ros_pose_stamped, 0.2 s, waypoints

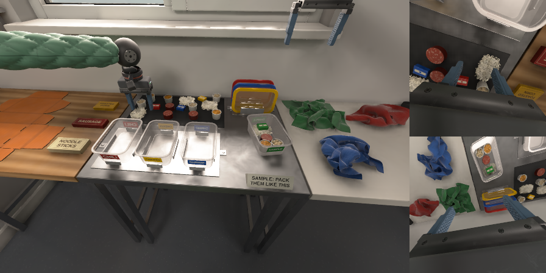R 710 -244 1138, 0 0 -100, 0 100 0, 110. L 728 314 877, 0 0 -100, -7 100 0, 65. Head 5 42. Camera 145 7 1268, 73 6 -68, 8 -100 0
right_pose: {position: {x: 0.7105, y: -0.2436, z: 1.1383}, orientation: {x: 0.000, y: -1.000, z: 0.001, w: 0.001}}
right_gripper: {position: 0.1100}
left_pose: {position: {x: 0.7281, y: 0.3141, z: 0.8767}, orientation: {x: -0.033, y: 0.999, z: 0.002, w: 0.001}}
left_gripper: {position: 0.0652}
head: {pan: 0.081, tilt: 0.735}

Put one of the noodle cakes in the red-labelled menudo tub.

right_pose: {position: {x: 0.7104, y: -0.2437, z: 1.1383}, orientation: {x: 0.000, y: -1.000, z: 0.001, w: 0.000}}
left_pose: {position: {x: 0.7290, y: 0.3165, z: 0.8771}, orientation: {x: -0.029, y: 1.000, z: 0.002, w: 0.000}}
